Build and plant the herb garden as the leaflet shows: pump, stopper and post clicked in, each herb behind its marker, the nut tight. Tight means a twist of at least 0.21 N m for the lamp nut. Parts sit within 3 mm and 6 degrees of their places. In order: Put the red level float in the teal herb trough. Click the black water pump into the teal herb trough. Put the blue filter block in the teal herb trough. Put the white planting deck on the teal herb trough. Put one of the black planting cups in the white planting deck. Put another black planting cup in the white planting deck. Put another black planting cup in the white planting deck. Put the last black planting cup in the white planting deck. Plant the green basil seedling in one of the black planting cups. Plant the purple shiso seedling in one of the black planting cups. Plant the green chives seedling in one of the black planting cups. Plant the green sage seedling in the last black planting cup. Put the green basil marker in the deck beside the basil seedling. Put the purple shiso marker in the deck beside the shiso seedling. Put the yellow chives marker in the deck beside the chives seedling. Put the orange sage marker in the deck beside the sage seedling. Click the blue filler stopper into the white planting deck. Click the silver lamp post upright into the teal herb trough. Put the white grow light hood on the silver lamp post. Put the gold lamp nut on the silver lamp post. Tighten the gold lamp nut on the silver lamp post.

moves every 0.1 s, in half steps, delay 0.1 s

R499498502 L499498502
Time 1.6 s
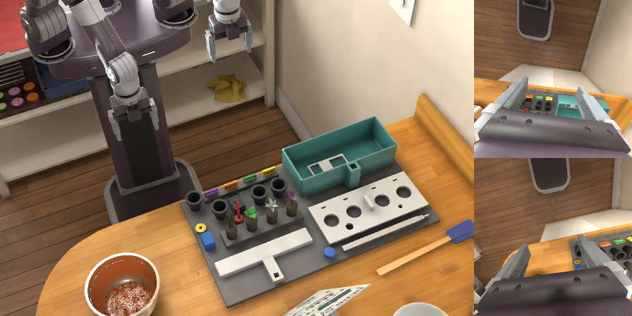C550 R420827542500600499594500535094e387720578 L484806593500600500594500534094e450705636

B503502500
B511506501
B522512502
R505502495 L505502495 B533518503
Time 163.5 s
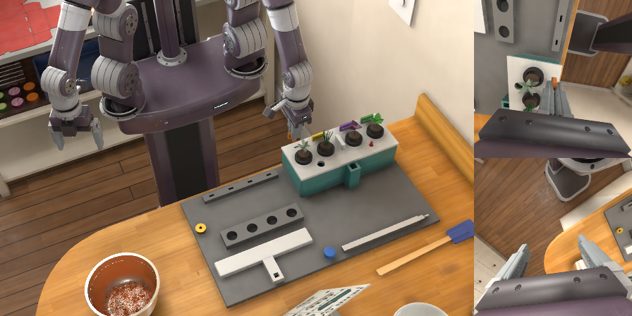C550 R386820525499600499600501496094e411720573 L528844549499600500461500592005e509727581

L502520501
hold
hold
hold
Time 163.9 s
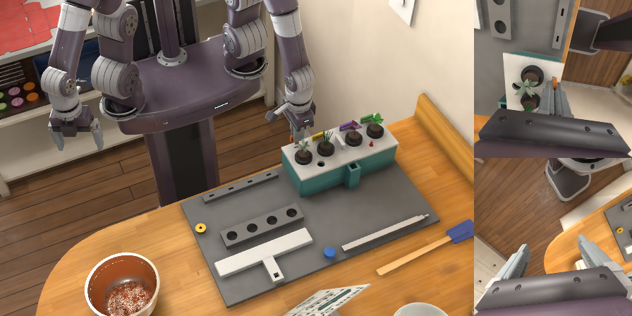C550 R386820525499600499600501496094e411720573 L529848549500600500462500592005e511729578

L500502500
L498506499499498498500
L498508499
L498510501
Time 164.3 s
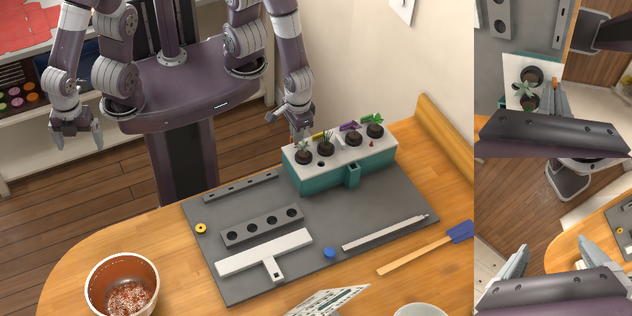C550 R386820525499600499600501496094e411720573 L529849549501600500461500592005e511730578

L500510500
L500510500
L501510502
L501510502
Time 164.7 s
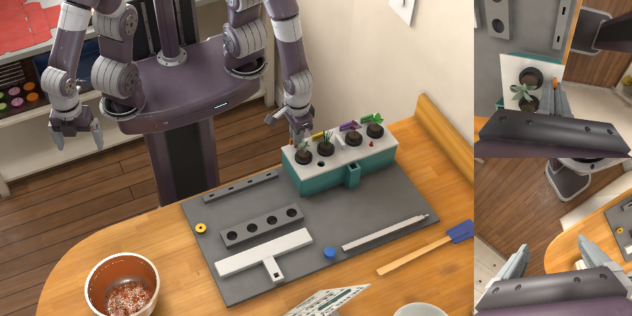C550 R386820525499600499600501496094e411720573 L529851549501600500461500592005e512731576

L500510500
L500510500
L500508500
L500508500
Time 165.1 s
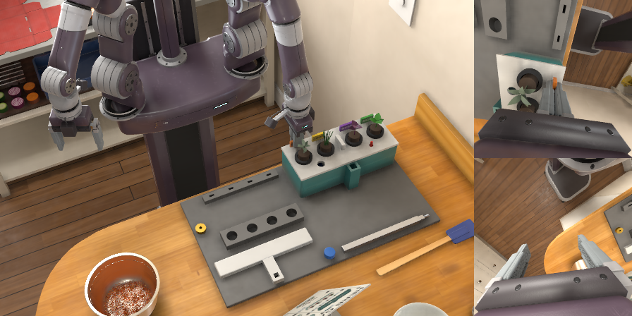C550 R386820525499600499600501496094e411720573 L529853549501600500461500592005e513732574

L500510500
L499510502
L499510502
L500510500
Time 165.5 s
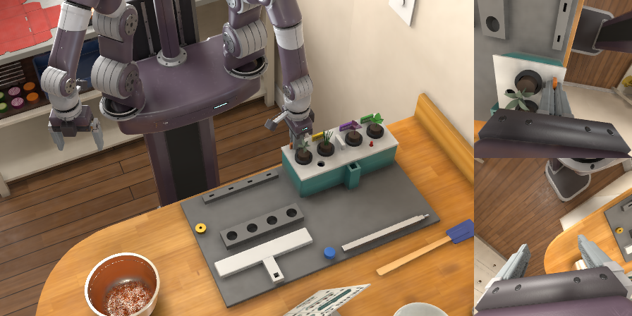C550 R386820525499600499600501496094e411720573 L529856549501600500461500592005e514734573

L500498500
hold
L500500500
hold
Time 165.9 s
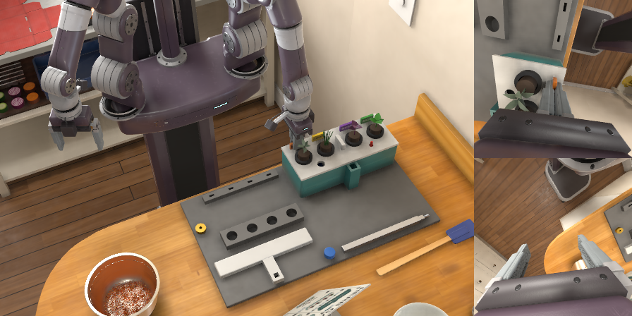C550 R386820525499600499600501496094e411720573 L529856549501600500461500592005e514734573

hold
hold
L500500500500500500510
hold
hold
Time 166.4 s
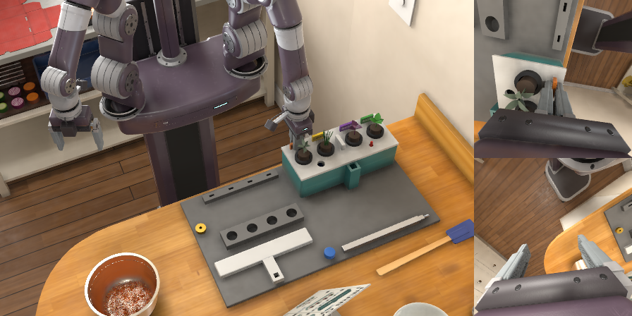C550 R386820525499600499600501496094e411720573 L529856549501600500461500592015e514734573

hold
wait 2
R500496500 L501496502
R500488500e500488500 L501486502e498488501
R501474502e499472498 L498472501e499474498
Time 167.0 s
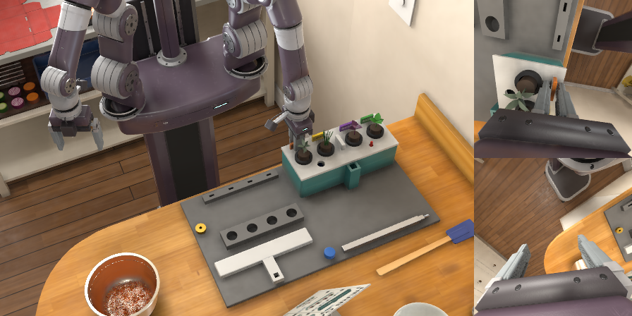C550 R386820525499600499600501496094e411720573 L529855549501600500461500592015e514734573

R499460502e500460500 L498460501e499460498
R499448502e503456505 L501450502e497454505
R500446500e503456505 L501446502e496452507
R500454500e501458502 L501452502e499456502
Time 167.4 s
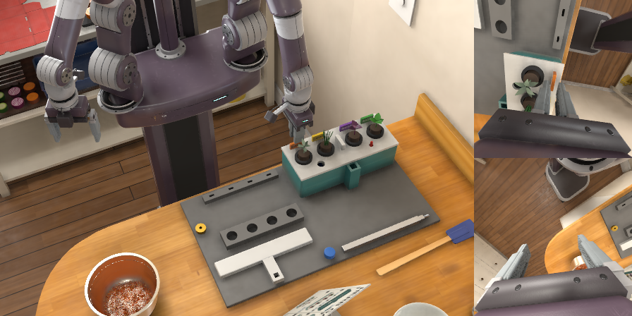C550 R386810525499600499600501496094e411712574 L529846549501600500461500592015e514726573

R500460500e499460498 L500460500e499460498
R500458500e500460500 L500460500e500460500
R500460500e500460500 L500460500e499460498
R501460502e500460500 L500460500e499460498
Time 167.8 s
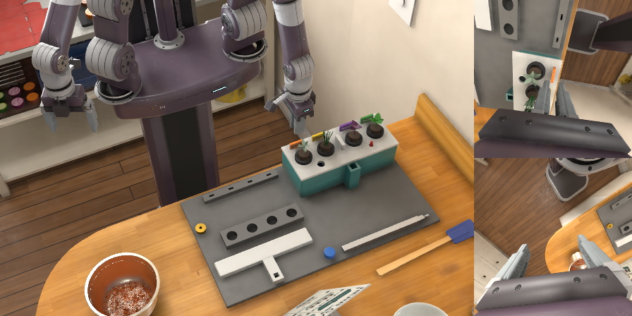C550 R386801525499600499600501496094e411704574 L529837549501600500461500592015e514717574

R501460502e500460500 L500460500e499460498
R498464501e499460496 L500464500e501462498
R498474501e496462491 L499474502e506470490
hold
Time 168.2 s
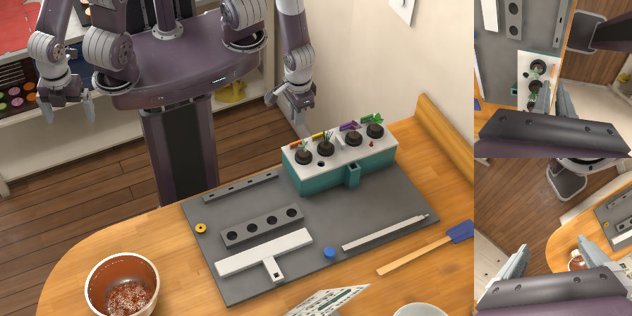C550 R385793525499600499600501496094e411695574 L529829549501600500461500592015e514708574

hold
hold
hold
R501498502
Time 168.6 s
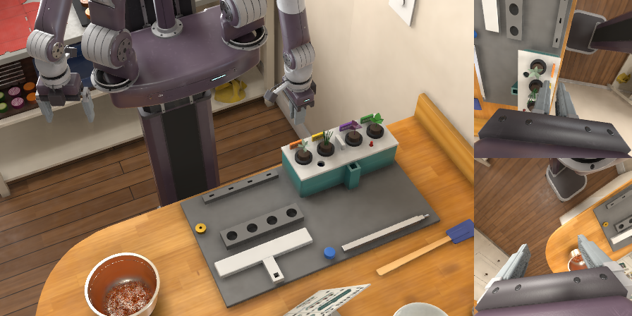C550 R386793525499600499600501496094e411692573 L529828549501600500461500592015e514706572

L500498500 B502500500
B510501500
B523502500
B532503500
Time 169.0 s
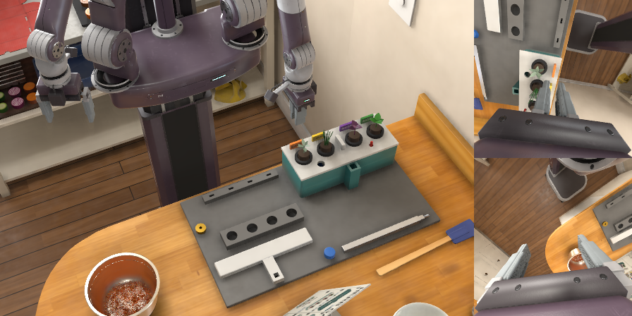C550 R386793524500600499600500496094e411692572 L529828548501600499461501592015e515706571

B531503500
B520502500
hold
hold
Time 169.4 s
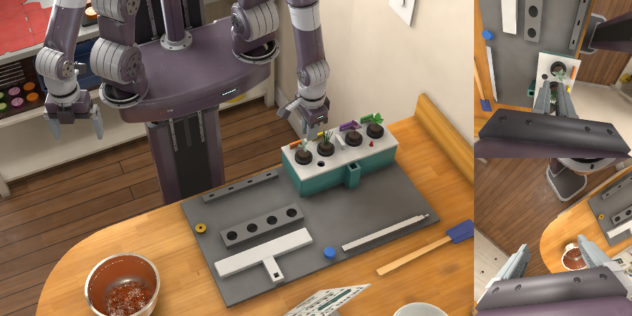C550 R394793510499600500600501497094e417692561 L537829535500600501461499592015e521706561

hold
hold
hold
hold
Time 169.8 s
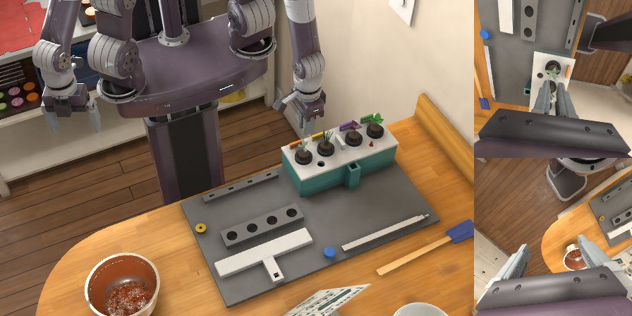C550 R391793515499600499600500496094e417692562 L534828539501600499461501592015e520706561

hold
hold
hold
L497498503500502500528
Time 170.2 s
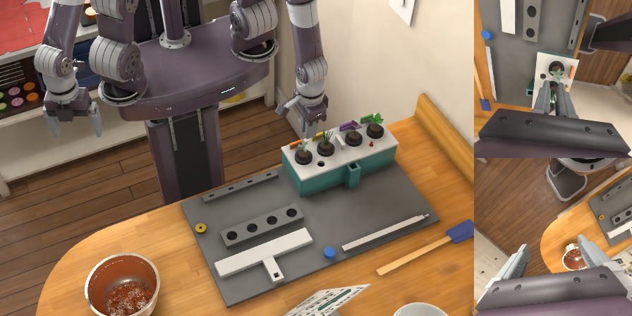C550 R392793512499600499600501496094e417692561 L535828537501600500461500592015e521706561

L502508485500512500500
L507518465500524500500
L511524454500532500500
L511526447500534500500
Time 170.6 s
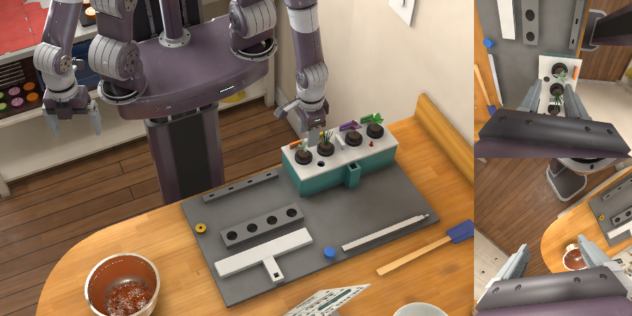C550 R392793513499600499600501496094e417692561 L536831533501600500472500596043e522708557

L509526448500536500500
L509526448498538501500
L509526448498538501500
L510526450498536501500
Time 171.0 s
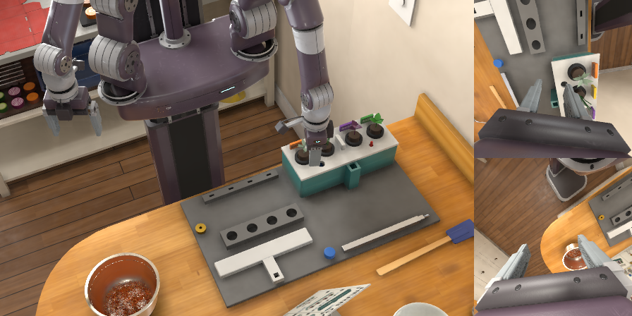C550 R392793513499600499600501496094e417692561 L538837521500600500499500600043e524715548

L510526450498536499500
L509526448498538499500
L509526446498538501500
L509528448500536500500
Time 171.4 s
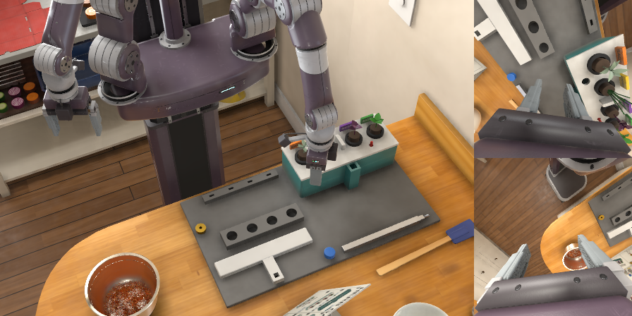C550 R392793513499600499600501496094e417692561 L540843510501600500527500596043e526723540

L509528448498536501500
L509526448498538501500
L510526450498538499500
L510526450498536499500
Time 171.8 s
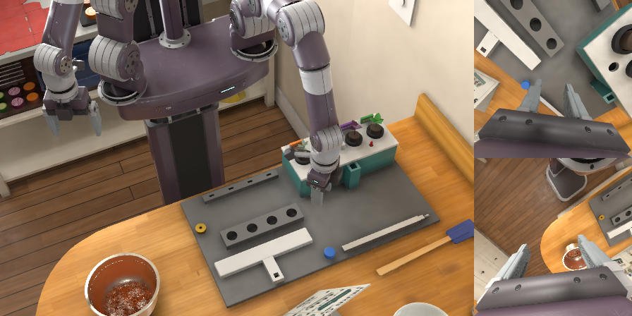C550 R392793513499600499600501496094e417692561 L542850498500600500553500585043e528731533

L510526450500536500500
L509526448498536501500
L509526448498536499500
L510526450498538499500
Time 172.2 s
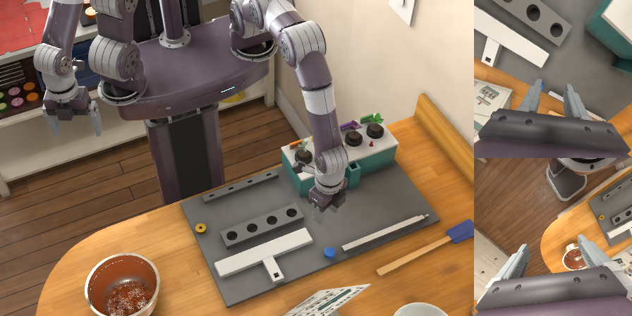C550 R392793513499600499600501496094e417692561 L544856487500600500574500568043e528741527

L509522454498538501500
L507520463498536501500
L505516472498528499500
L505512478498520499500
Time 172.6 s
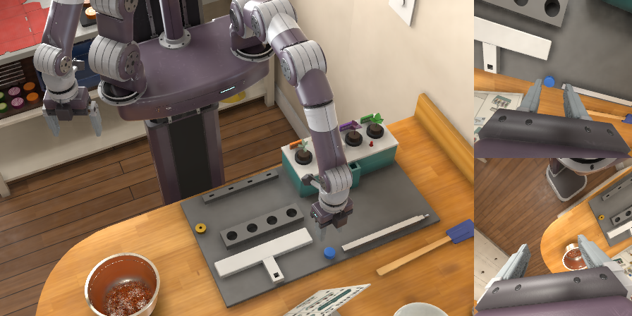C550 R392793513499600499600501496094e417692561 L545861477500600500589501545043e529751522

L504520482500512500500
L504528482
L501520489
hold
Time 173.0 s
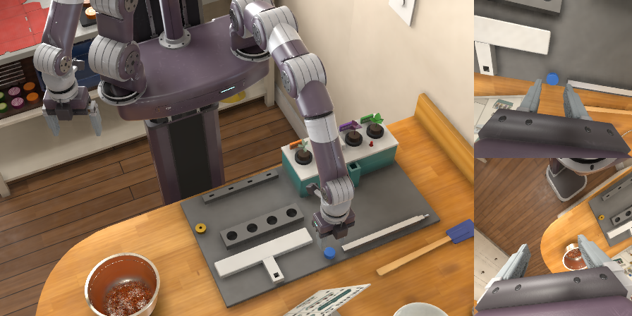C550 R392793513499600499600501496094e417692561 L546866473500600500592500538043e529759520

hold
hold
hold
hold
